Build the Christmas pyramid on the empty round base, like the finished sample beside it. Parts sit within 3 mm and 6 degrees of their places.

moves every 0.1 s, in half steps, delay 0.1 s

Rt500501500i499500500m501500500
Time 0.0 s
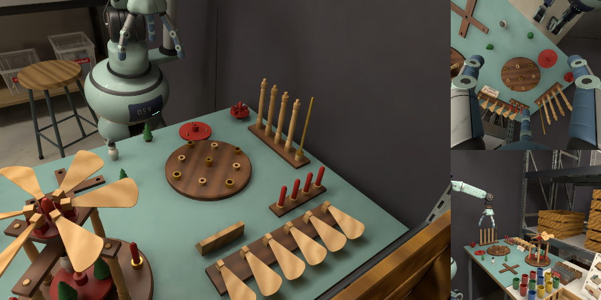C538 R457575450501600500577499564142t500418647i571541647m429541647e424493529

R500494500t500512500i490494500m510494500
R502486500
R521486498500504498500t500511500i491495500m509495500
R550494493500508498500t500507499i491495499m509495499
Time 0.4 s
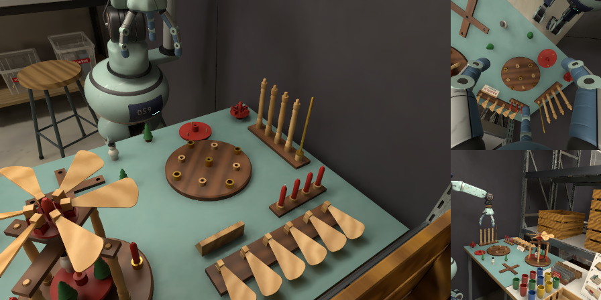C538 R457573450501600500577499563126t500429647i562535647m438535647e424493529

R582506489501514496500t500506500i491495500m509495500
R611514487501520494500t500505500i491495500m509495500
R627518486500522492500t500506500i490494500m510494500
R635522485500524490500t500507500i490494500m510494500
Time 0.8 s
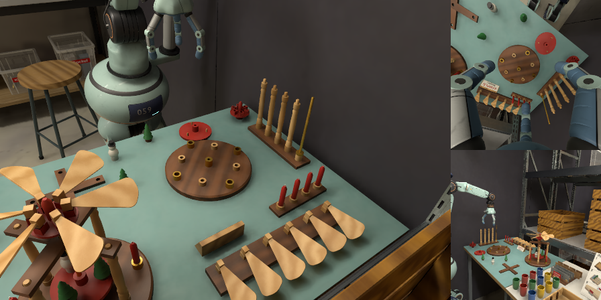C538 R477574448504600501584496554106t500436647i552530647m448530647e428494522

R635522485502524490500t500508500i490494500m510494500
R634522483502524490500t500508500i490494500m510494500
R638524484502524490500t500508500i490494500m510494500
R635524485502524490500t500508500i490494500m510494500
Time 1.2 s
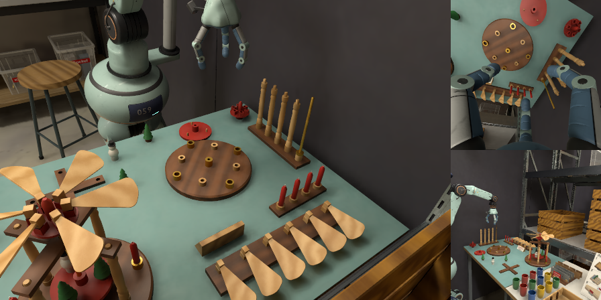C538 R506579445509600501592491538082t500445647i540523647m460523647e440500509

R635524485502524488500t500508500i489494500m511494500
R638524484504524489500t500511500i489494500m511494500
R631524484504522491500t500512500i489494500m511494500
R627524486504522491500t500512500i489494500m511494500
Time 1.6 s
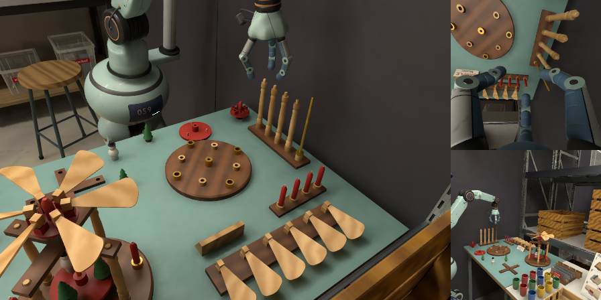C538 R535584442515599502597485521056t500456647i528516647m472516647e457511498

R612522487502520490500t500512500i490494500m510494500
R592520487502516492500t500513500i495497500m505497500
R571518489501512494500t500513500i496497500m504497500
R550516493501508494500t500504500i497498499m503498499
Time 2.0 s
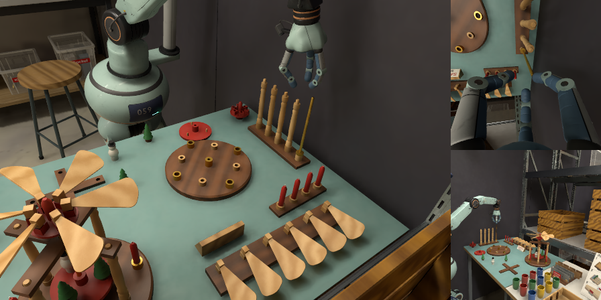C538 R558588439520598501598480507031t500472647i519511647m481511647e473528490

R529516495501506496500t500508497i487492494m513492494
R511516498t500504500i499500500m501500500
R502514498t500509497i492495496m508495496
R500508500t500513494i488493492m512493492
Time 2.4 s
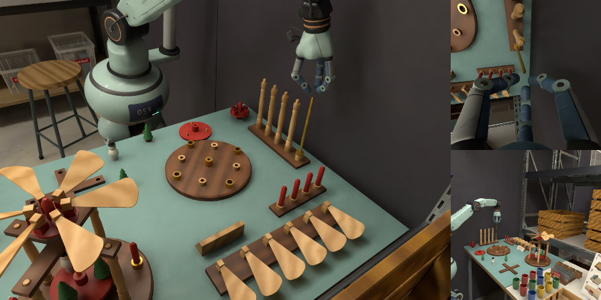C538 R563592439521598501598479504016t500480646i512507645m488507645e479535488

Rt500500501i504503502m496503502
Ri508505504m492505504
hold
hold
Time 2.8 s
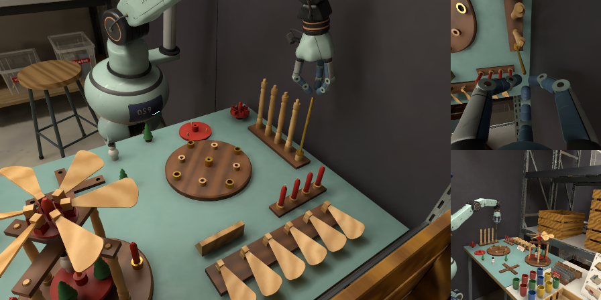C538 R563593439522598501598478504016t500482646i513508646m487508646e479535488

R497508504
R496520509500498498500
R498536510
R499552506
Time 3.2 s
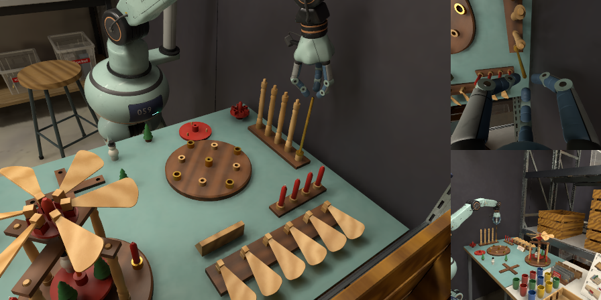C538 R563595440522597501597478504022t500481647i516509647m484509647e478533489

R502562502
R502562500
R500562500
R500560500
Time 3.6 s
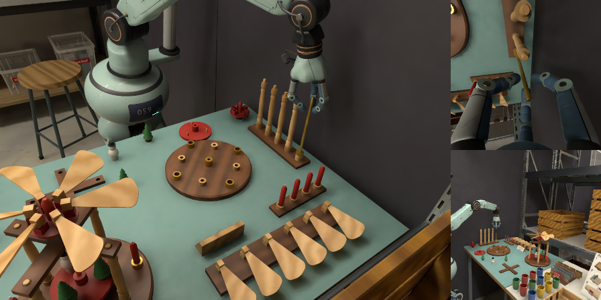C538 R563609440522597502597478504022t500481647i516509647m484509647e478534489

R500546500
R500528500
R500514500
hold
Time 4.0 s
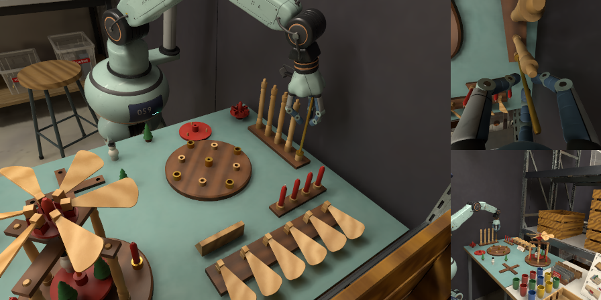C538 R563617440522597501597478504022t500481647i516509647m484509647e479536488

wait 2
Rt500506500i496497500m504497500
hold
Ri495497500m505497500
Rt500506500i495497500m505497500
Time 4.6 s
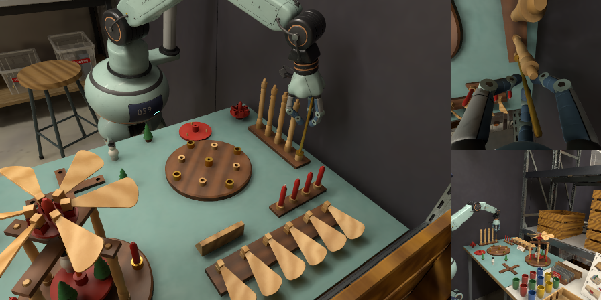C538 R563617440522597501597478504015t500485647i514508647m486508647e479536488

Rt500505500i495498500m505498500
Rt500505500i495497500m505497500
Rt500500499i495497500m501500500
Rt500507496i492495495m509495495
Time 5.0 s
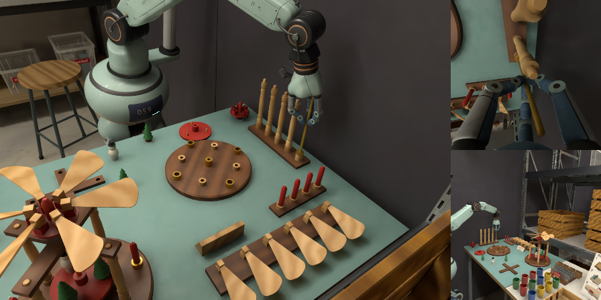C538 R563617440522597501597478504006t500490647i510505647m490506648e479536488

Rt500519489i478488483m523487483
Rt500528481i468482470m534481469
R500492500t500522486i474486478m529483476
R500480500t500520487
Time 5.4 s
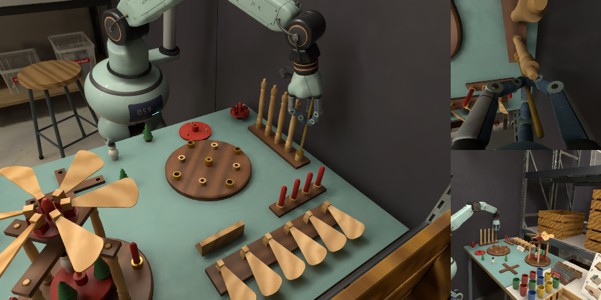C538 R563618440522597501597478504001t500493645i507503646m491505647e479536488

R500468500t500517489i473492481m528481476
R500460500i472492480m529481475
R490464498t500520486i471488477m529480474
R473474495500502502500t500523483i468487472m532478469
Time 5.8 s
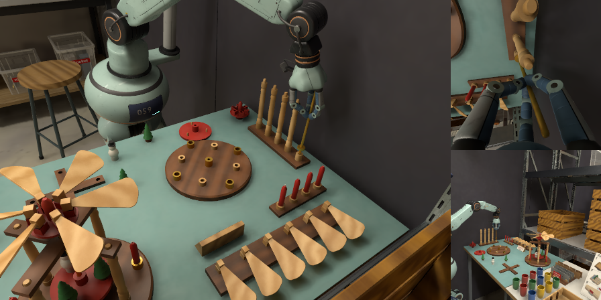C538 R563612440522597501597478504000t500495644i508499645m492506647e478534489

R443484489502506502500t500523482i466484468m531480469
R414488483502508502500t500524482i466484467m531480468
R414492483502508502500t500498503i496502501m500497502
R452496493i496502501
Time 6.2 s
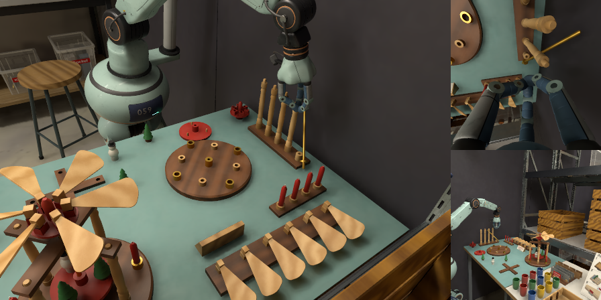C538 R551607438521598501598479501000t500498643i508500645m497507644e471526490

Rt500499503m500495502
R502502500500500502500t500509495i481494490m514489490
Rt500511494i479492488m517488488
Rt500505497i487497494m508493494
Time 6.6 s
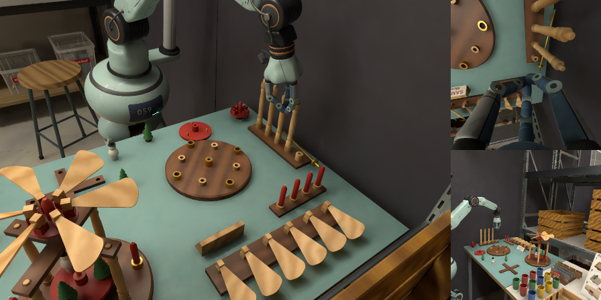C538 R545607437521598501598479499000t500495647i510501648m494505648e467522490

Rt500502499i491499496m504495497
hold
R500500500i492499497m504496497
Rt500502498i492499496
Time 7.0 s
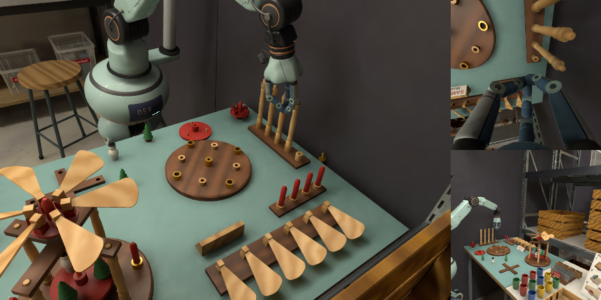C538 R545607437520598501598480499000t500495646i509502648m495505648e467522490

hold
Ri492500496
hold
Rt500502499
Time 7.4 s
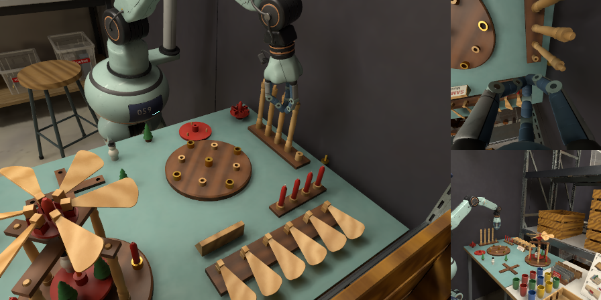C538 R545607437520598501598480499000t500494646i509502648m495505647e467522490

hold
hold
hold
Ri493500497
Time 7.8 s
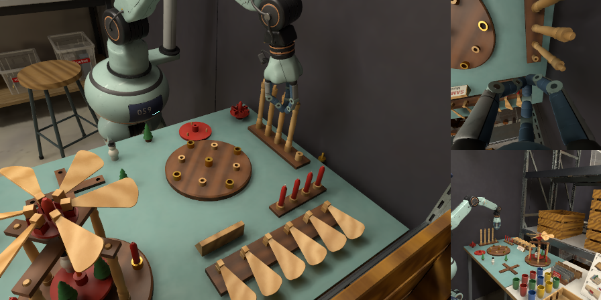C538 R545607437520598501598480499000t500494646i509502648m495505647e467522490

Rt500501499m504497497
hold
hold
hold
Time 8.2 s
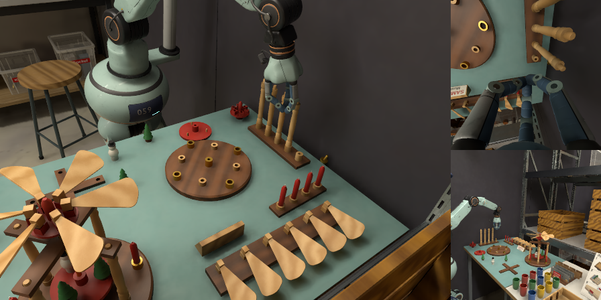C538 R545607437520598501598480499000t500494645i509502647m495505647e467522490

hold
Ri493501497
hold
Rt500501499
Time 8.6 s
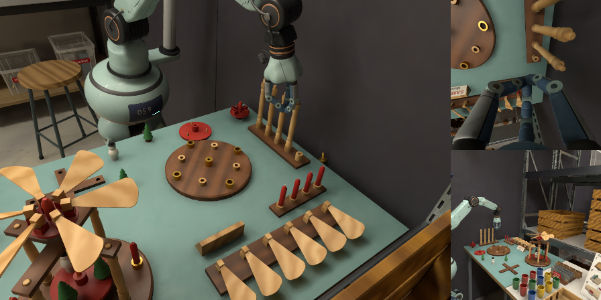C538 R545607437520598501598480499000t500494645i509502647m495505647e467522490

hold
hold
hold
hold
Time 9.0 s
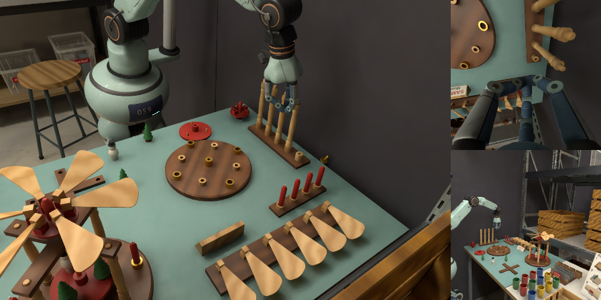C538 R545607437520598501598480499000t500494645i509503647m495505647e467522490

hold
hold
hold
hold
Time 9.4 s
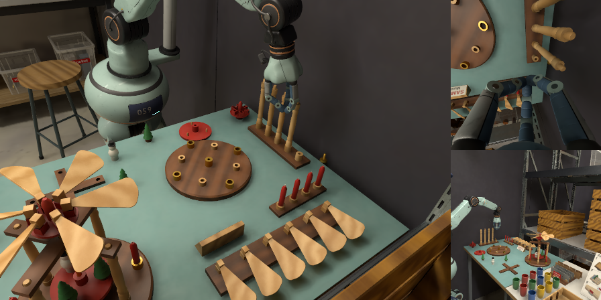C538 R545607437520598501598480499000t500494645i508503647m495505647e467522490

hold
hold
hold
hold
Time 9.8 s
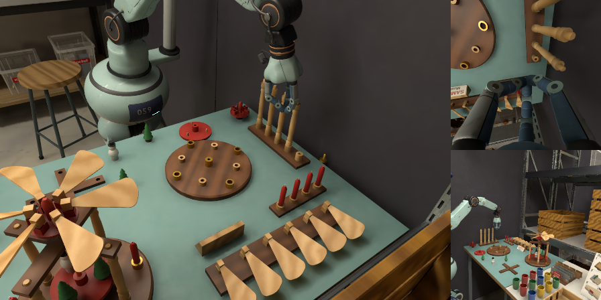C538 R545607437520598501598480499000t500494645i508503647m495505647e467522490

hold
hold
hold
hold
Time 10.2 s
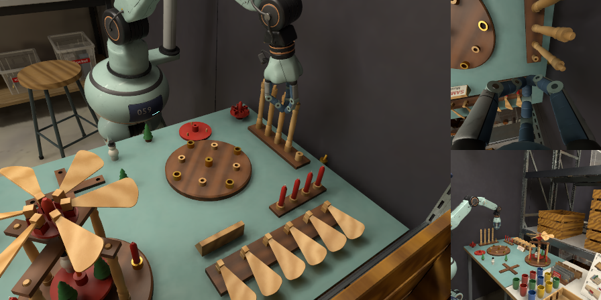C538 R545607437520598501598480499000t500494645i508503647m495505647e467522490

hold
hold
hold
hold
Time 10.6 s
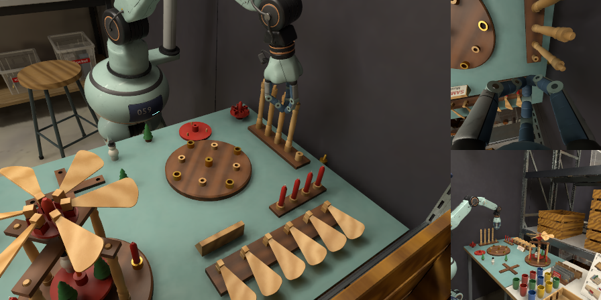C538 R545607437520598501598480499000t500494645i508503647m495505647e467522490

hold
hold
hold
hold
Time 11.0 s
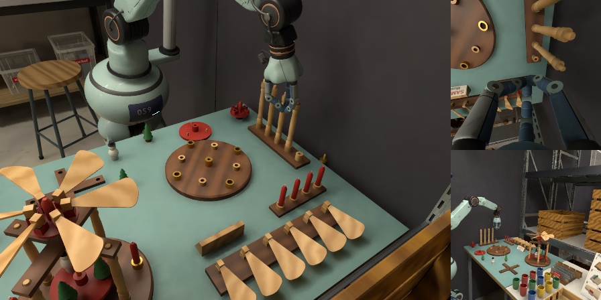C538 R545607437520598501598480499000t500494645i508503647m495505647e467522490

hold
hold
hold
hold
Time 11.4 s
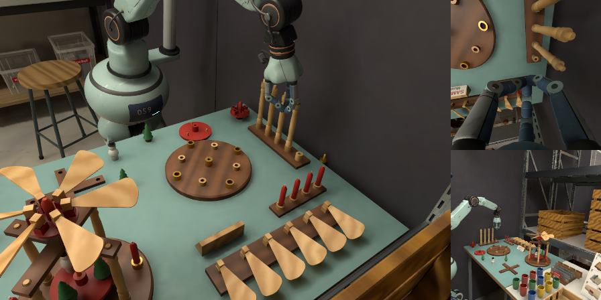C538 R545607437520598501598480499000t500494645i508503647m495505647e467522490

hold
hold
B503499498
B512494490
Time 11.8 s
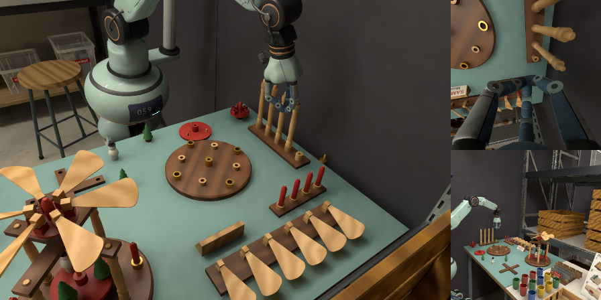C538 R545607437520598501598480499000t500494645i508503647m495505647e467522490

B525486479
B537479469
B542477465
B539478468
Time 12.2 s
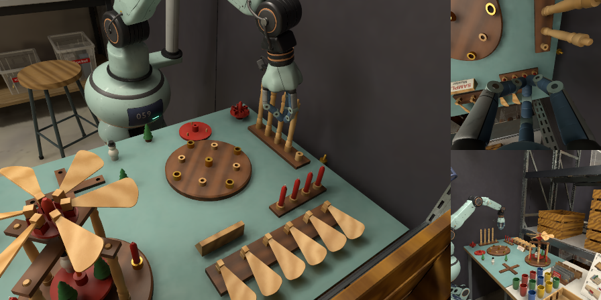C538 R542607420520598499598480493000t500494645i508503647m495505647e467522477

B527485477
B512493489
hold
hold
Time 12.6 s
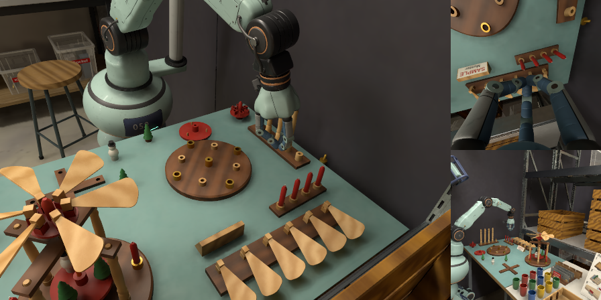C538 R536607396520598499597480486000t500494645i508503647m495505647e465522460

hold
hold
hold
hold
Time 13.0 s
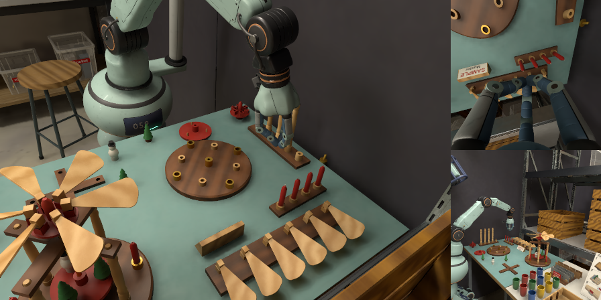C538 R536607398520598498597480486000t500494645i508503647m495505647e465522461

hold
hold
R502494500500502500500t500500499i496501498m503497498
R504490504502508498500t500493500i502504499m497501499
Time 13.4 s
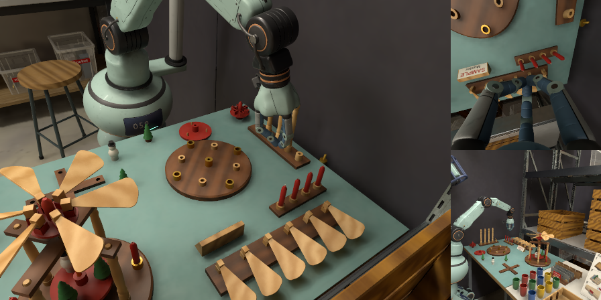C538 R536607398520598498597480486000t500494645i508503647m495505647e465522461

R513496515508522497500t500486501i509509500m489505500
R525506524516540495500t500484501i512510500m487507500
R536520532525560492500t500489501i511507501
R543530541531574490500i506503501
